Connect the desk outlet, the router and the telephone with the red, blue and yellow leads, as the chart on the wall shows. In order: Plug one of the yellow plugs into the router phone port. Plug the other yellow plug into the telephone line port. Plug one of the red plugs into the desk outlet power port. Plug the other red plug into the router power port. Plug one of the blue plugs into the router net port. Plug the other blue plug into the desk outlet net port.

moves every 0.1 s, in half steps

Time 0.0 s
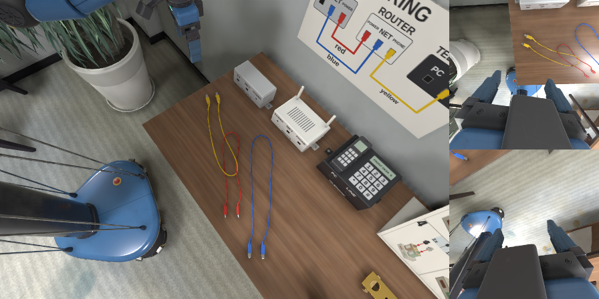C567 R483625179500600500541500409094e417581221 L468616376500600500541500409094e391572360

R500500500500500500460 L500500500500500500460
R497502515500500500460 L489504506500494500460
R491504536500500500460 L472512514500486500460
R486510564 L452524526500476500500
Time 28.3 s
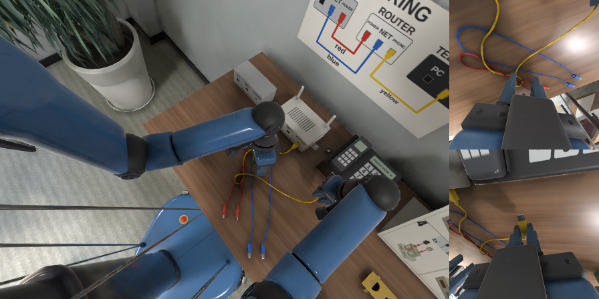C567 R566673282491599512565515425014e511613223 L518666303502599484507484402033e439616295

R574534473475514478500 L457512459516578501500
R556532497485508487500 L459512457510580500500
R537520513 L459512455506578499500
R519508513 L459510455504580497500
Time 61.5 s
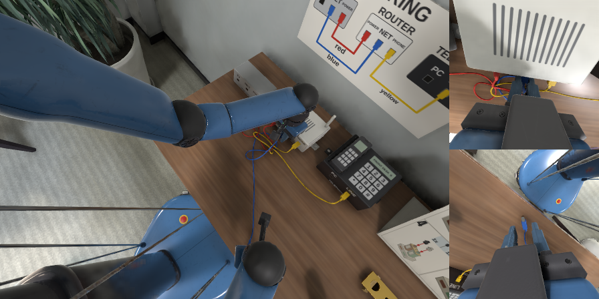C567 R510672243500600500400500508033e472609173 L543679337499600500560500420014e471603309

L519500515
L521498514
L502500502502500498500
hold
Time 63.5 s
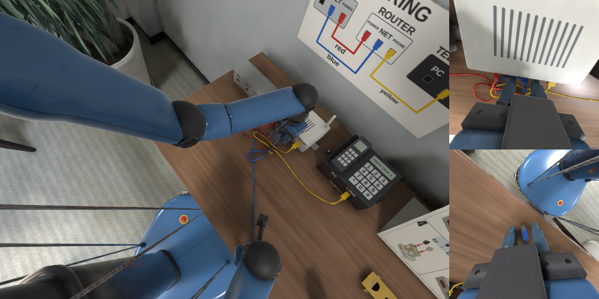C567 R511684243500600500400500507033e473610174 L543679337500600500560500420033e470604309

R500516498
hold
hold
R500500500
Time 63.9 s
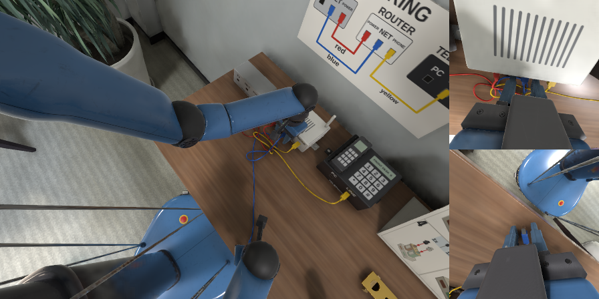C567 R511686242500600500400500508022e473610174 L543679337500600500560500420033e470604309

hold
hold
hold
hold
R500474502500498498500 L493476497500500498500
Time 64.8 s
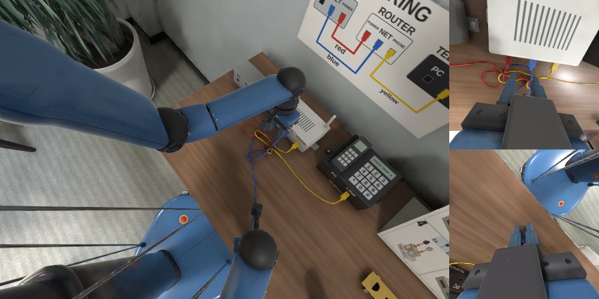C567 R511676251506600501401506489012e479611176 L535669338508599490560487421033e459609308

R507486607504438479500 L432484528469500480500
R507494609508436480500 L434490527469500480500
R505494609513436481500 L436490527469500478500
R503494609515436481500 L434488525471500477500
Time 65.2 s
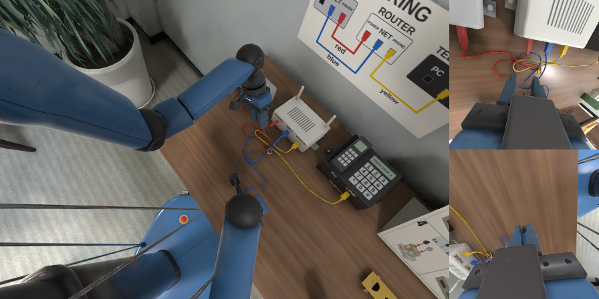C567 R513674274519597512419522446012e487615188 L521666345524591468555460427033e446613310

R502494612515436483500 L434486525471500477500
R502492612518436486500 L434488527471500479500
R500492612520436488500 L438490528471500479500
R499494610521436492500 L449490522477500484500
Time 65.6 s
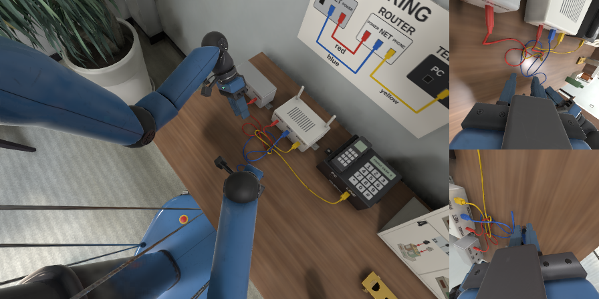C567 R513672299518592534457538418012e489617200 L506664350539577449546436439033e440613313

R497494611521436494500 L464492515484500489500
R497492611524436495500 L483496507
R495492609524436499500 L494500501
R493492607523436502500 L500500498
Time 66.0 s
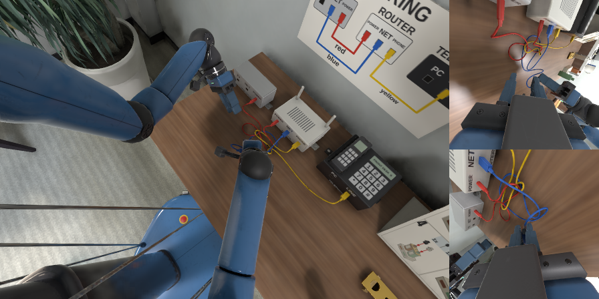C567 R512671324500585553500553415012e492616215 L501663353543571444543429444033e439613315

R492492605523436504500
R492492604522436508500
R493490599520440508500
R495490578516452509500
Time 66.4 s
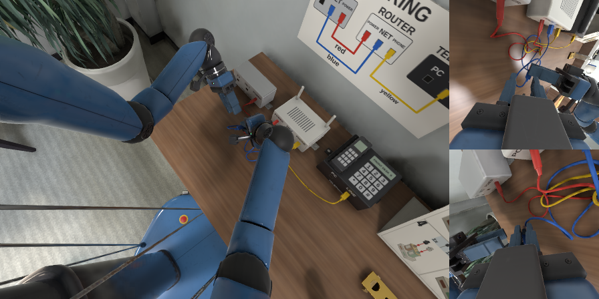C567 R510670346470575559535566434012e501610238 L501663353543571444543430443033e439613315

R498492553512466508500
R499496527505482505500
hold
hold
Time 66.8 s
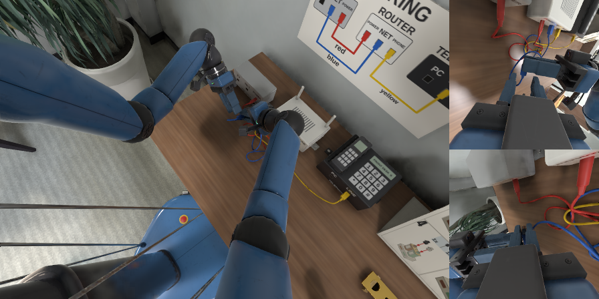C567 R509669354457571556543571443012e507603250 L501663353543571444543430444033e439613315

R502498498
R502498500500500500500
R500500500
hold
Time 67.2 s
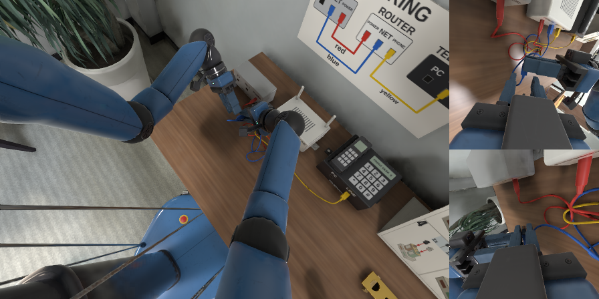C567 R509669354457571556543571443012e507603249 L501663352543571444543430444033e439613315

hold
hold
L506512489
L514526479
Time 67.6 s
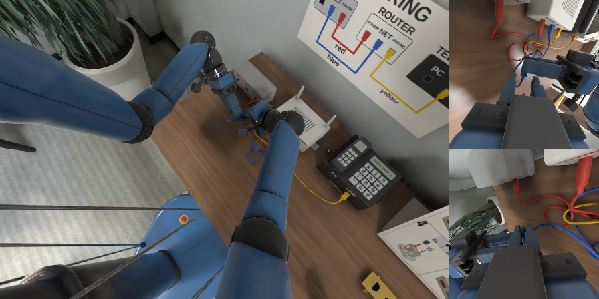C567 R509669354457571556542571443012e507603249 L502665351542571444543430444033e439613315

L516528477
L513522483500500500467
L508512490
L501504496
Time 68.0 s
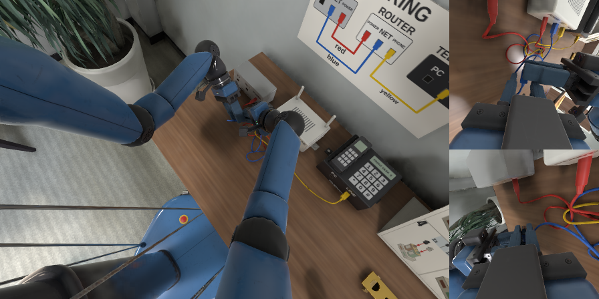C567 R509669354457571556542571443012e507604249 L505669348542571444543430443024e439613313

hold
L500500500
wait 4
R500498500500500500521
hold
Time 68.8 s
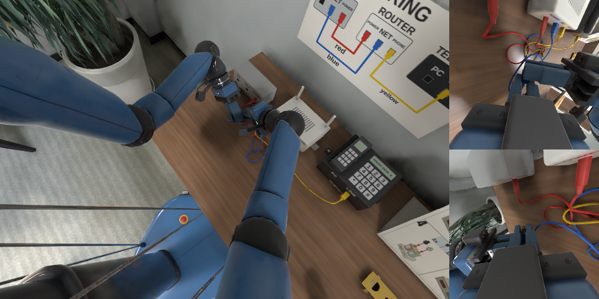C567 R509669354457571556543571443012e507603249 L505669348543571444543430444014e439613313

hold
R500500500
hold
hold
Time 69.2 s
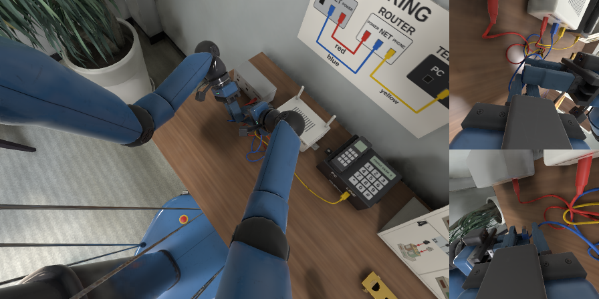C567 R509669354457571556543571443033e507603249 L505669348542571444543430444014e439613313

R505490493
R515476483
R530466464497500496500 L498500509507500503500
R541464441488500490500 L495504525517500513500
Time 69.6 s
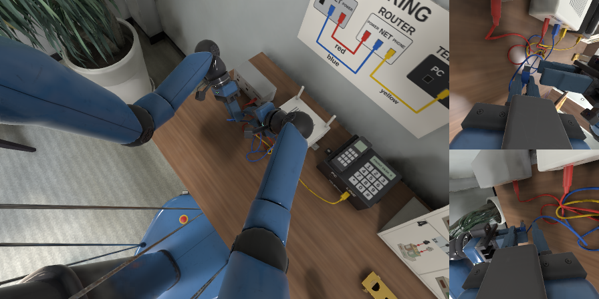C567 R514663348459573555544568442033e507606245 L504669349541574446544432441014e439613313

R548476423476500482500 L492508542531500522500
R550494413467500476500 L487510560543500530500
R551508406460500471500 L486512572548500535500
R550512404457500468500 L485512578550500537500
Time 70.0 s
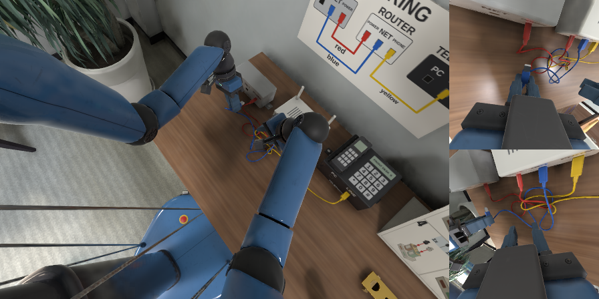C567 R525662329475591534554542428033e505610237 L502672363521594473556466425014e442613314

R550512404457500466500 L491518577550500535500
R550510404457500468500 L503530575545500532500
R545508416462500473500 L514534562531500522500
R534504436469500478500 L525528542514500511500
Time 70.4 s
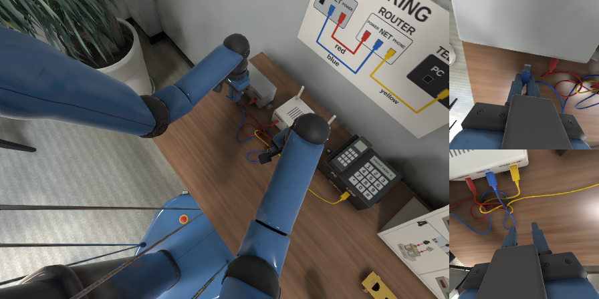C567 R535664310496600507560508420033e504611234 L503678378502600500560499420014e448610317

R519502462479498486500 L523518522
R507502484
R501500496498500498500 L500500502
L500498500
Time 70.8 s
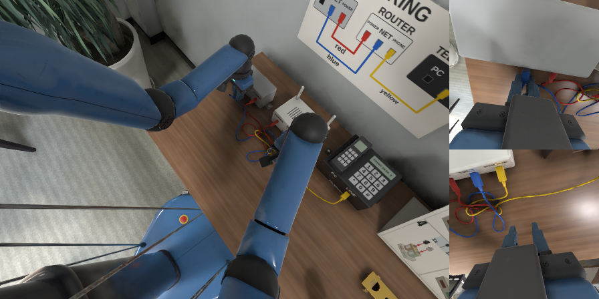C567 R537664306500600500560500420033e503611234 L505679380501600501560500420014e452608320

hold
hold
hold
hold
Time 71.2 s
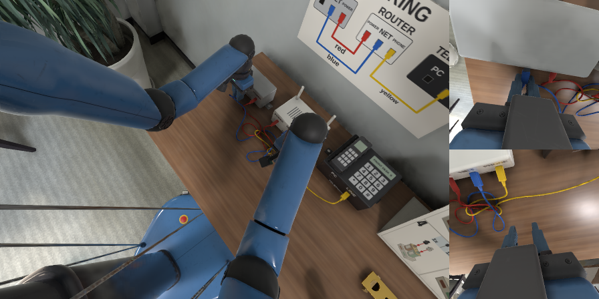C567 R537664306500600500560500420033e503611234 L506679380501600501560500420014e452608321

hold
L500498500
L499496504
L502496508498500502500
L506498509
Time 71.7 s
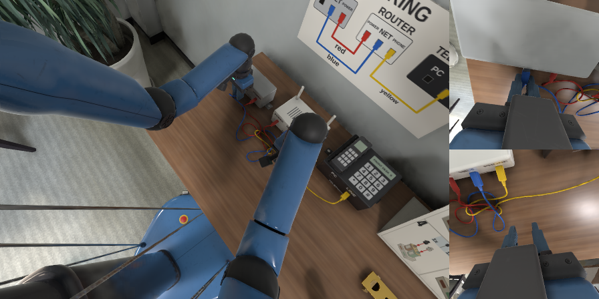C567 R537664306500600500560500420033e503611234 L506679381500600500560500420014e453608322

L509500506
L509500506
L509498506
L509498506
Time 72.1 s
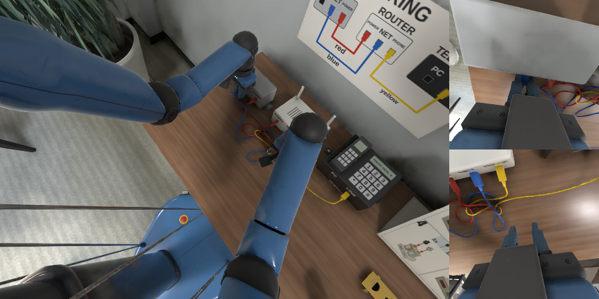C567 R537664306500600500560500420033e503611234 L507679382499600500560500420014e455606324

L512498508
L514498509
L514498509502500498500
L516498511
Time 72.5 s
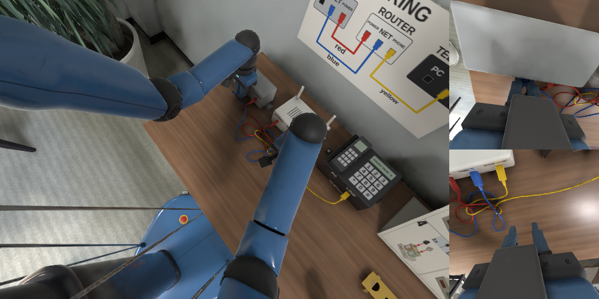C567 R536664306500600500560500420033e503611234 L508679383499600499560500420014e456605325

L519498515
L521498514
L502502502500500500500
L502500502502500498500
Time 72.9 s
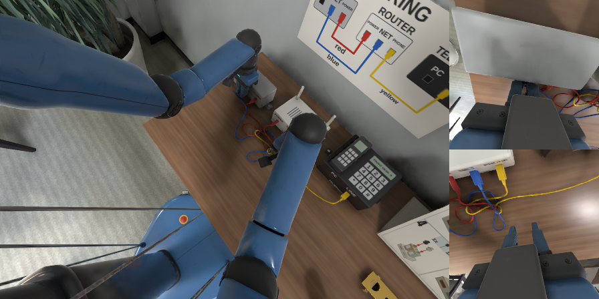C567 R536664306500600500560500420033e503611234 L509679383499600499560500420014e457604326

hold
hold
hold
hold
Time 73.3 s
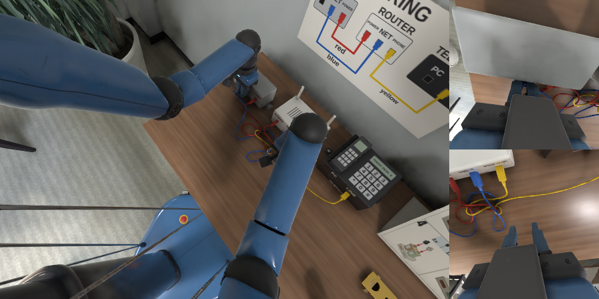C567 R537664306500600500560500420033e503611234 L509679383499600499560500420014e457605326

L504498501
L502498500502500498500
L500498498
hold
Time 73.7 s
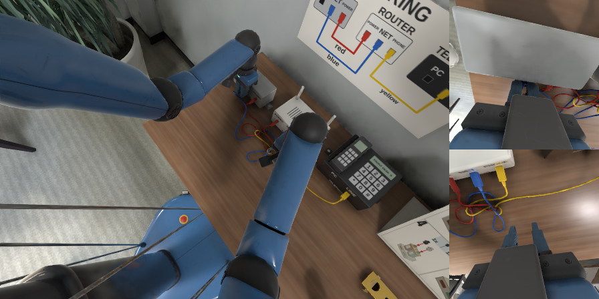C567 R537664306500600500560500420033e503611234 L509679383500600500561500420014e456605325

hold
hold
hold
L500498498500502500519
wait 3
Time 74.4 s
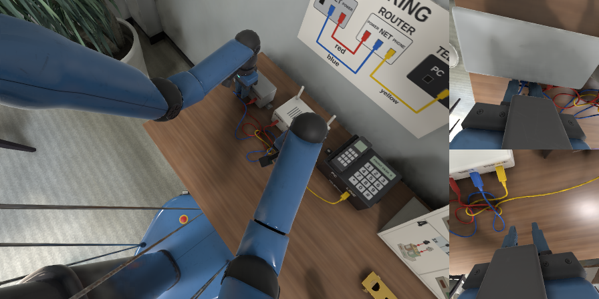C567 R537664306500600500560500420033e503611234 L509679383500600500560500420031e456605325

hold
hold
R491498487 L497486496
R479496465 L493462493
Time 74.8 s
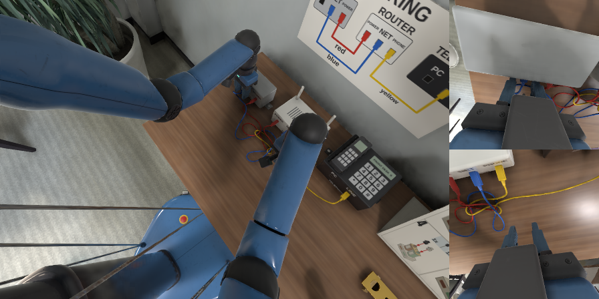C567 R536664305500600500560500420033e503612233 L509678383500600500560500420033e456606324

R472494450 L481442485
R470494449 L460432471
R476494462 L440440455
L428456447
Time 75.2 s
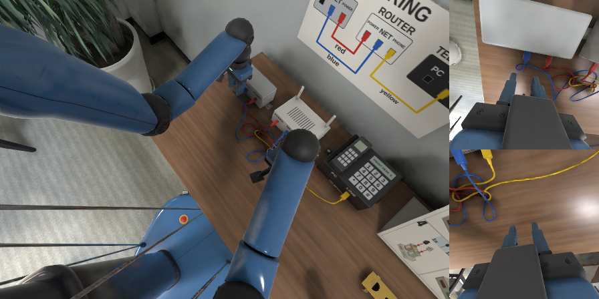C567 R530663296500600501560500420033e498615223 L501665377500600500560500420033e448611317

R497500496 L433474450
L447484459
L467490476
L486496491
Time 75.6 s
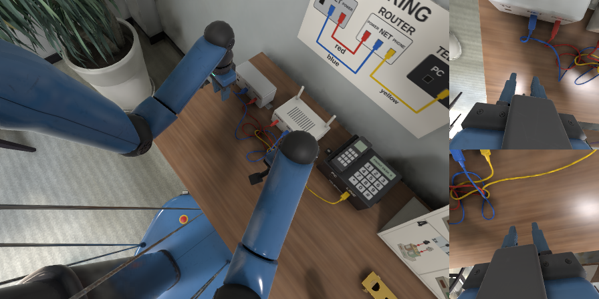C567 R530663295500600500560500420033e498615223 L489660368501600500560500420033e439615307

hold
hold
L500500500
hold
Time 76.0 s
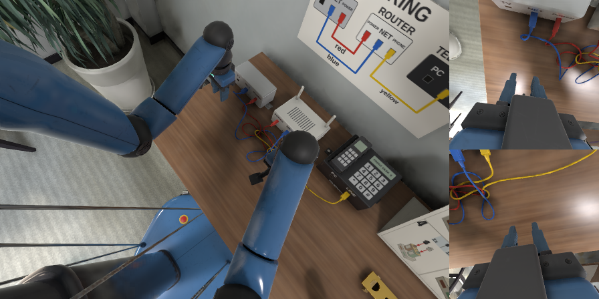C567 R530663295500600500560500420033e498615223 L489660368500600500560500420033e439615307

hold
hold
hold
hold
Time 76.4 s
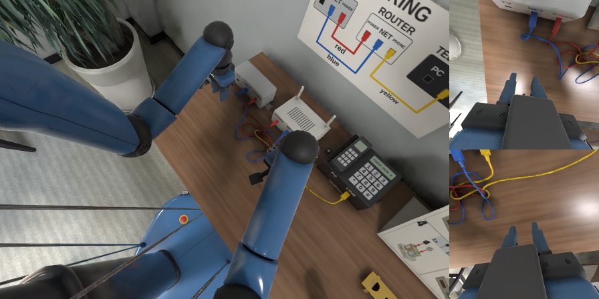C567 R530663295500600500560500420033e498615223 L489660368500600500560500420033e439615307

done
